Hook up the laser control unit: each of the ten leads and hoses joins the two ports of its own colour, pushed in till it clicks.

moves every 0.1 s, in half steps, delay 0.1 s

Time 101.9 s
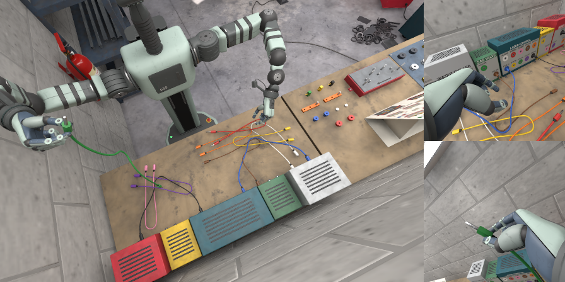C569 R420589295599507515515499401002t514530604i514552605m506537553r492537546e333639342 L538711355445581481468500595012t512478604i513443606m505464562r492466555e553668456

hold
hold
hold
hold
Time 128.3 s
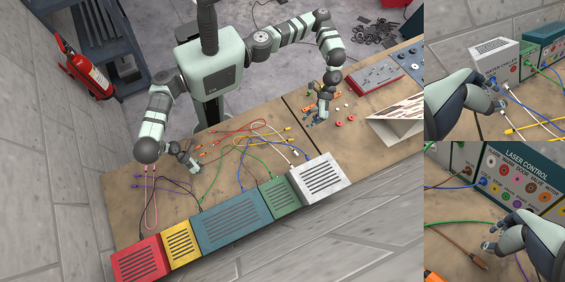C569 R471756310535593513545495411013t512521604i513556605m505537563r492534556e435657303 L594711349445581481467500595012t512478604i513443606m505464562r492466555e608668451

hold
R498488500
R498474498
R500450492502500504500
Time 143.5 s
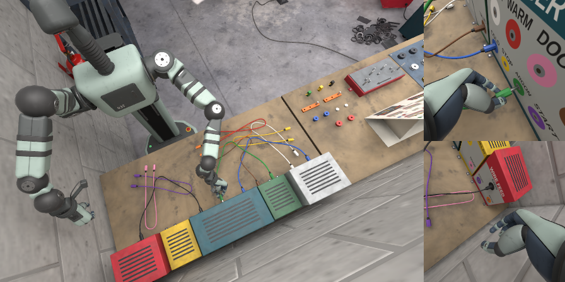C569 R369694258465589528544543421012t512522604i513556605m505537563r492534556e374611326 L494759275489573432420453463003t513472604i513450606m505462553r492464546e490692357

L504494482t504480492i504521491
L502498492t501493498i501507498
L502498498t500501500i500500499
L500500502i500500499
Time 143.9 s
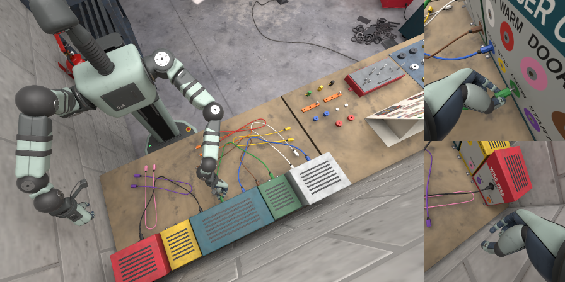C569 R369694258465589528544543421012t512522604i513556605m505537563r492534556e374611326 L495759273490572432420453463004t512473604i513449606m505462553r492464546e490692356

L498502506t501501500
L492502520498502498500t501501500i500499500
L485500530496504498500t501503500i500498500
L489498524498504498500t500504500i499496500
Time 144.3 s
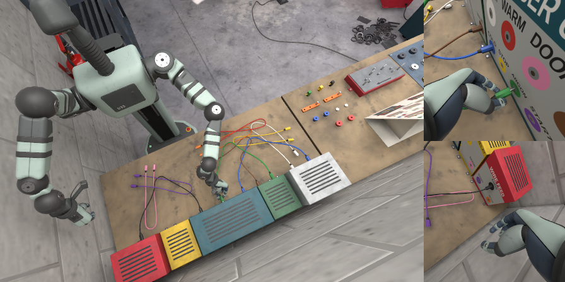C569 R369695257465589529544543421012t512522604i513556605m505537563r492534556e374611327 L494760275489572431419453464007t513475604i513448605m505462553r492464546e492692359

Li500496500m500500501r500501501
L498498502t500501500m500500503r500501504
Li500499500m500501504
Lt500498500i500502500m500501509r500502508
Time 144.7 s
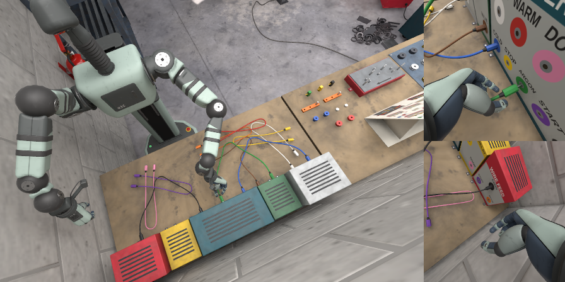C569 R369694258465589528544543421012t512522604i513556605m505537563r492534556e374611327 L493760277489571431418454465012t513478604i513444605m505462554r492465549e493692360

Lt499496500i500505500
L498496504498500500500
Lt499496500i500505500
L500498502t500497500i501505500
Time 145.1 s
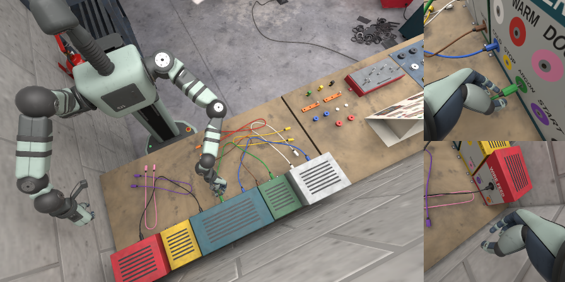C569 R369694258465589528544543421012t512522604i513556605m505537563r492534556e374611327 L493759277489571430418453466006t512475604i513448605m505464562r492467555e493692360

L500500500t500497500i500505500
Lt500497500i500506500
L498498500t500497500i500505500
L498496498t500496501i500503500
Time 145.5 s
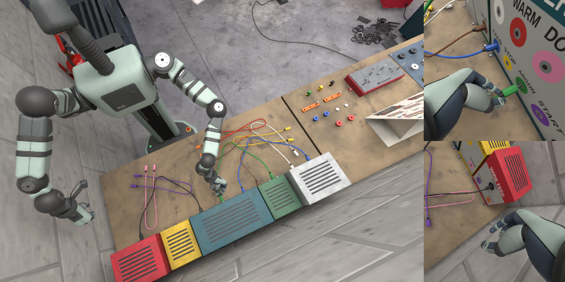C569 R369694258465589528544543421012t512522604i513556605m505537563r492534556e374611327 L494760277489571430418454466001t512471604i513452606m505463563r492467556e493692360

L500496494t500497499i501506498
L500494490t502489497i503515495m500500498r500499498
L500492486t503480492i505524490m500500497r500500497
L500490482t503476490i505527487
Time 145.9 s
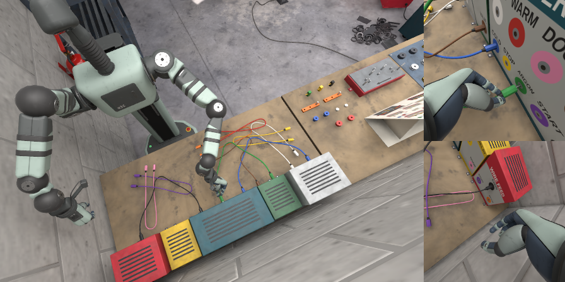C569 R369694258465589528544543421012t512522604i513556605m505537563r492534556e374611327 L494759277489571431418454465000t512470604i514453606m505463562r492466555e492692359

L501488474t503477490m500500497r500500498
L501486470m500500497r500500498
L503484466r500500498
L503482462m500500497r500500498
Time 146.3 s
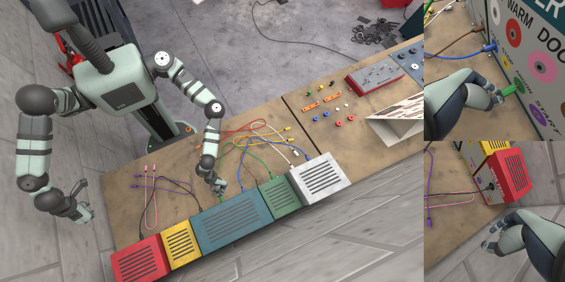C569 R369694259465589528544542421012t512522604i513556605m505537563r492534556e374611326 L494759276489573432418454465000t511468604i513453606m505463558r492466552e491691357

L503484462
Lm500500497r500500498
hold
hold
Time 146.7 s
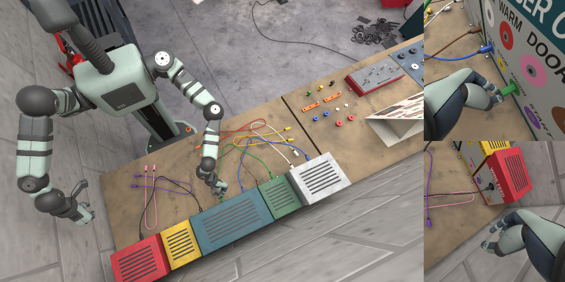C569 R370694258464589528544543421012t512522604i513556605m505537563r492534556e374611326 L494759273489573432419454464000t511466603i513452607m505463555r492466550e490691356

Li506529486m500499498r500499498
Lt504481491
L496486480t503488495i504521492m500500501r500500501
L496486482496500500500t502501499i501505497m500501506r500501505
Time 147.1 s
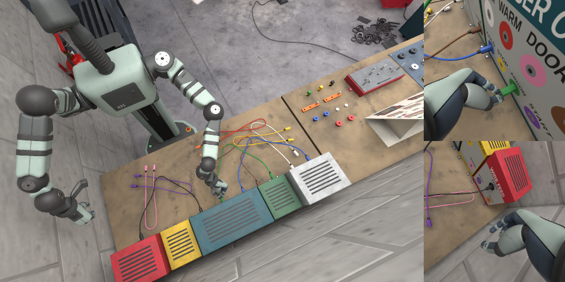C569 R370694258465589528544543421012t512522604i513556605m505537563r492534556e374611326 L494759273489573432419454464000t511466603i513451607m505462553r492465548e490691356

L498490486t502511501i500494498m500500507r500502506
L498492490t502512501i500492498m500501507r500501505e498506500
L500496498498500500500t501512502i500494498m500500504r500500504
L502498504t500505501i501497499r500499502
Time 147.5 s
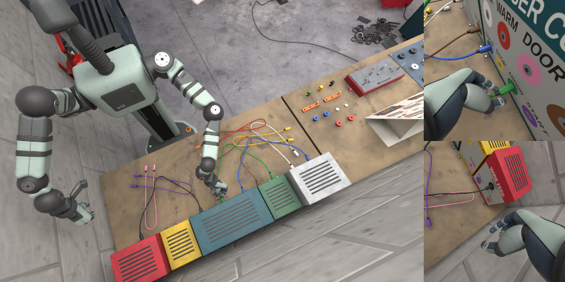C569 R369694257465589529544543421012t512522604i513556605m505537563r492534556e374611326 L494758272489572432419454464012t513477604i512442605m505464561r492467554e490692356

L500494514502502498500i500499499m500500501
L500484520502504498500i500501500
L493466524500512496500
L485452528500522494500i500502501
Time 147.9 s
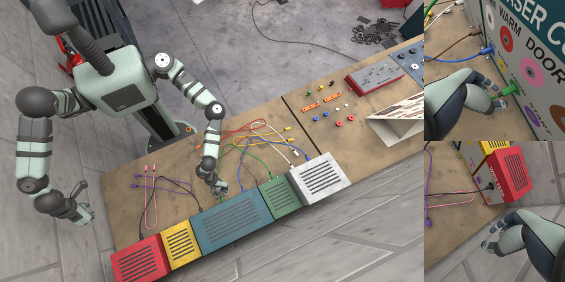C569 R369694258465589528544543421012t512522604i513556605m505537563r492534556e374611327 L494755276487573433417455467013t513478605i513442605m506464562r492466555e493690359

L467442529502538490500
L449438529504550488500
L427444528502558486500
L411452526500560484500
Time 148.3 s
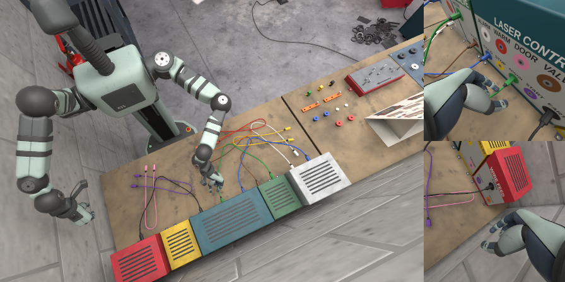C569 R369694258465589528544543421012t512522604i513556605m505537563r492534556e374611327 L483743282471576441407463498012t513478605i513443605m506464562r492466555e499685364

L399464522500558484500
L392476517500556486500
L388488513498552488500
L386494511496550488500
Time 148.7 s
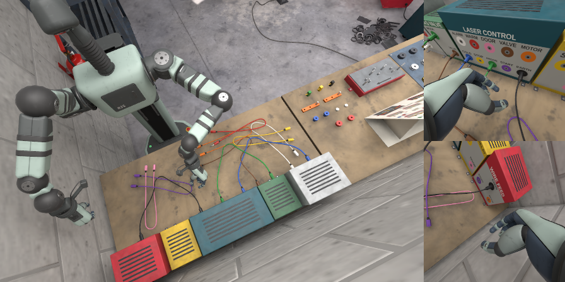C569 R369694258465589528544543421012t512522604i513556605m505537563r492534556e374611327 L460738286458579456411473537012t513478605i513443605m506464562r492466555e498682362

L388500511494548490500
L386504509494546490500
L388510509494544490500e469516467
L386512507492546492500e467524473
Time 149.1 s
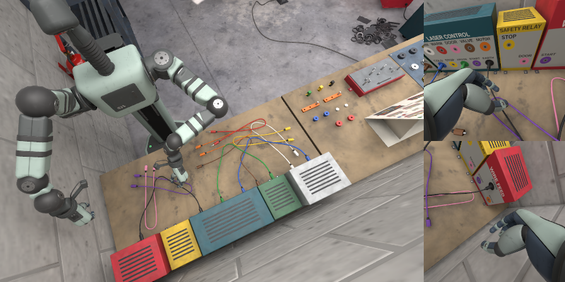C569 R369694258465589528544543421012t512522604i513556605m505537563r492534556e374611327 L435739288452582469427482566012t513478605i513443605m506464562r492466555e492684355

L388518507492546494500e469526477
L390522505490546494500e467524477
L390526505490548494500e465522477
L392530505490550494500e463520477
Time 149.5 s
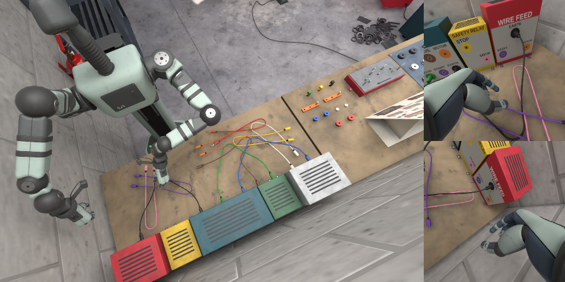C569 R369694258465589528544543421012t512522604i513556605m505537563r492534556e374611327 L411744289447583482454490589012t513478605i513443605m506464562r492466555e485689350

L398534503488552494500e463520479
L402538502486554496500
L414542502486550498500
L428544502488544498500
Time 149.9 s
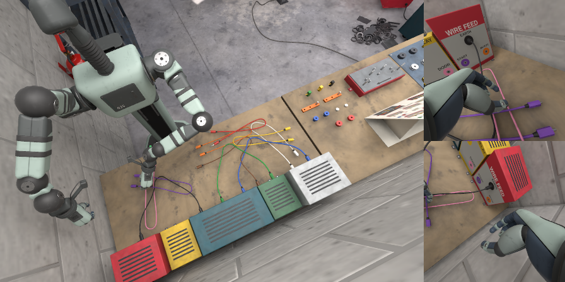C569 R369694258465589528544543421012t512522604i513556605m505537563r492534556e374611326 L390753289446584495491500600012t513478605i513443605m506464562r492466555e476692345

L446542501492532500500
L464536501494522500500
L478528503
L490516502
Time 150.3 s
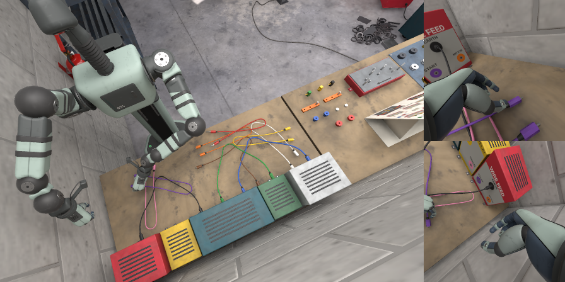C569 R369694257465589528544543421012t512522604i513556605m505537563r492534556e374611326 L381761289446584501509505600012t513478605i513443605m506464562r492466555e469696343

Le496512504
L500500502
L502500502500502500500
hold
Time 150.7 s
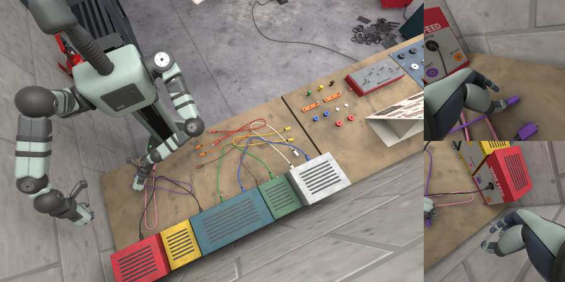C569 R369694258465589528544543421012t512522604i513556605m505537563r492534556e374610326 L380762289446584501509505599012t513478605i513443605m506464562r492466555e468697343

hold
L498506502
L496514504
L492524504500500502500
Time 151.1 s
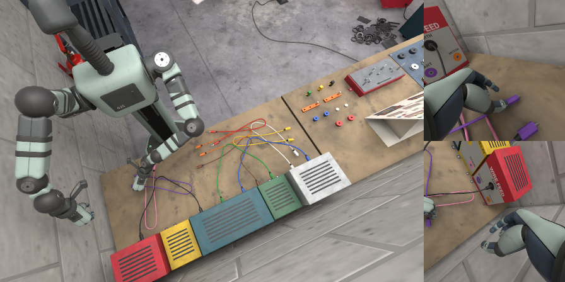C569 R369694258465589528544543421012t512522604i513556605m505537563r492534556e374611326 L380763289446584501509505599012t513478605i513443605m506464562r492466555e468698343

L488530504500502502500
L488530504
L490526504
L494520504
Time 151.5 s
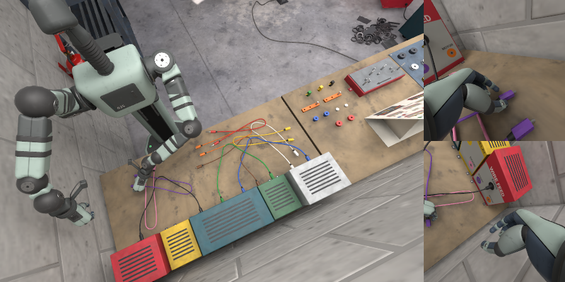C569 R369694257465589528544543421012t512522604i513556605m505537563r492534556e374610326 L378770290445584502510504599012t513478605i513443605m506464562r492466555e464702344

L498510504t500497500i500502500
L500506502t500494500i500505500
L500504502t500494500i500505500
L500506502t499494500i500506500
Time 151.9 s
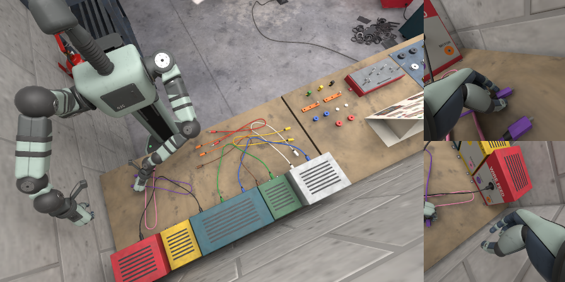C569 R369694258465589528544543421012t512522604i513556605m505537563r492534556e374610326 L377772290445583502510505599007t514475605i513447606m506464562r492466555e463703344

Lt499494499i501506500
L500498502t499494498i501505498
L500488502t500484494i503515494m500500498r500500498
L500472502t501475489i504523488m500500497
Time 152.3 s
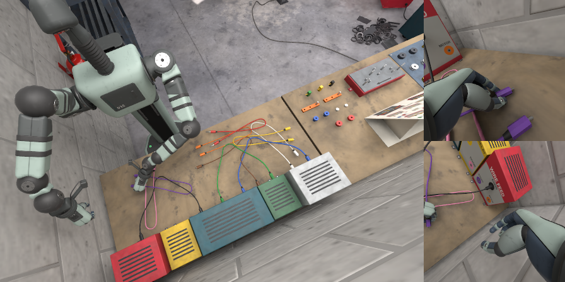C569 R369695257465589528544543421012t512522604i513556605m505537563r492534556e374611326 L377771290445583502510504599004t514473605i513449605m506464562r492466555e463702343

L500460502t501483494i502516494r500500497e514484496
L502464504t501488496i501512496m500500497e510488496
L502474504m500500497r500500498e508490498
L502484500r500500498
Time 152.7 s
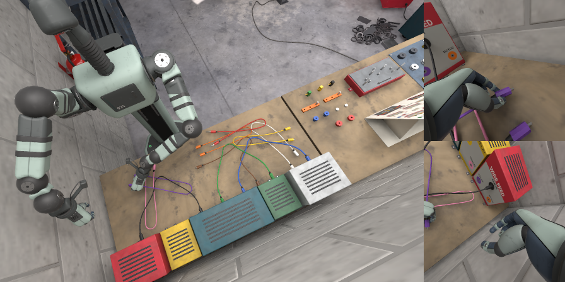C569 R369694258465589528544543421012t512522604i513556605m505537563r492534556e374611327 L377764290445583502510505599003t513472604i513449605m506463558r492466552e466699343

Lm500500497r500500498
L500500502
Lm500500497r500500498
hold
hold
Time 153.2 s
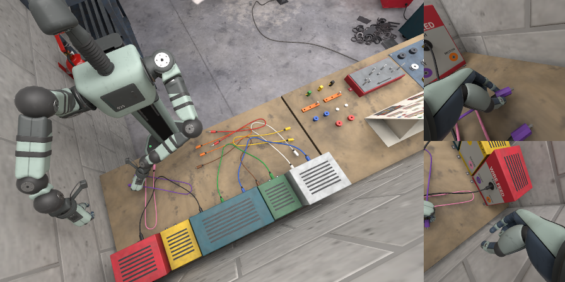C569 R369694257465589528544543421012t512522604i513556605m505537563r492534556e374611326 L377764290445583502510505599003t513472604i513449605m506463555r492466550e466699343

L506486502t502487496m500499499r500499498
L516472500
L534456497
L552444495
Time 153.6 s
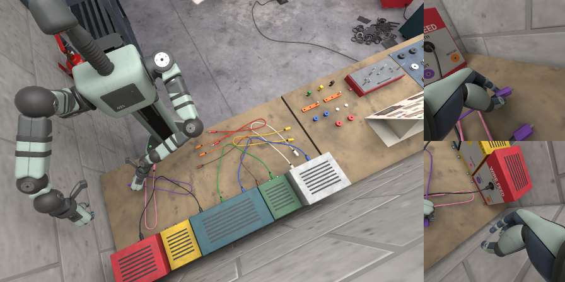C569 R369694257465589528544543421012t512522604i513556605m505537563r492534556e374611326 L380760290445583502510505599004t514472604i513449605m506463553r492465548e470695343

L574438492500498500500m500500499r500499499
L594440490502496500500e569456528
L606450487504486500500
L612462487508472502500
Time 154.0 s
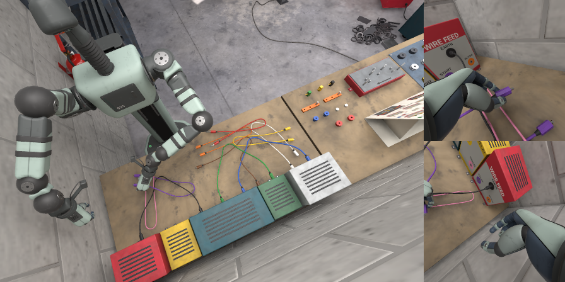C569 R369695257465589529544543421012t512522604i513556605m505537563r492534556e374611327 L397747287445583501507504600004t514472604i513449605m506462553r492464547e484686348

L612474489512456502500
L610480489514444504500e541484537
L606486487514434506500e529490529
L608494487516428508500e519492520
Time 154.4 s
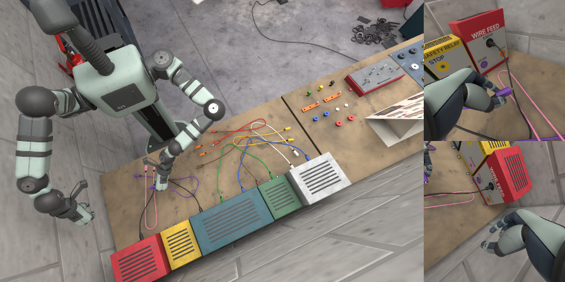C569 R369694258465589528544543421012t512522604i513556605m505537563r492534556e374611327 L422742284444582488472494596004t514472604i513449605m506463552r492464546e494681356

L604498487516428510500t502486495i502514495e512496512
L602500487514428512500
L598506486512428514500t502487496i502512496
L594510484510426516500t502488496
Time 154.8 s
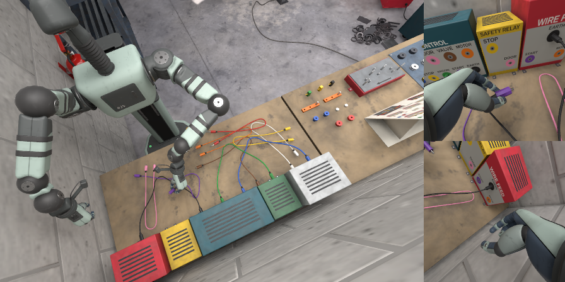C569 R369694258465589528544543421012t512522604i513556605m505537563r492534556e374611326 L445742280449580468428481566003t514472604i513449605m506463552r492464546e496680359

L588516486508426516500t502486495i502514495
L584522486506426518500
L574526486504428518500t501488496i502512496e476526481
L564530486500430518500t500487496i502514495
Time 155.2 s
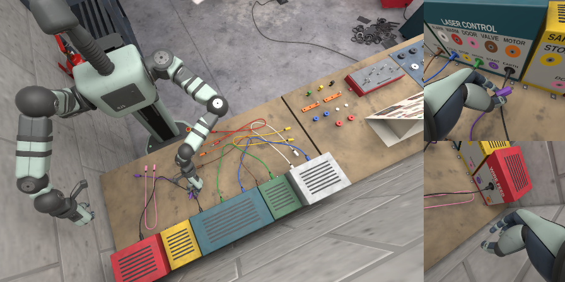C569 R369694258465589528544543421012t512522604i513556605m505537563r492534556e374611327 L465746276463576448407467518003t515472604i513449605m506463552r492464546e493683356

L554538485498432516500t501484494i503517493
L544540485498440514500t501481493i504519492
L532538487496452512500t501478491i504521490
L522534491496464508500t501476489i502524488
